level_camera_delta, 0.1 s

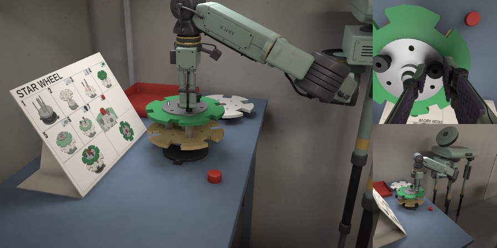R 3 335 962, 0 100 0, -18 0 -98, 25. Base. Camera 1380, -1 39 92, 100 1 0

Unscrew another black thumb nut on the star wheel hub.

R500500500500488500494
